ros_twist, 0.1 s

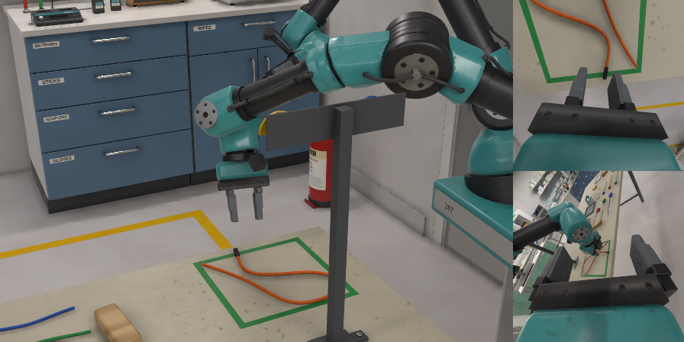R 527 -339 268, 88 45 -17, 31 -79 -53, 94. L 655 -108 86, 5 43 -90, 99 -17 -2, 36. Camera 1011 1001 686, -30 -87 -40, -94 33 -1

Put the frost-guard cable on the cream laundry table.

right_twist: {linear: {x: 0.000, y: 0.000, z: 0.000}, angular: {x: 0.00, y: 0.00, z: 0.00}}
right_gripper: {position: 0.094}
left_twist: {linear: {x: 0.030, y: -0.036, z: 0.000}, angular: {x: 0.02, y: -0.03, z: 0.12}}
left_gripper: {position: 0.036}
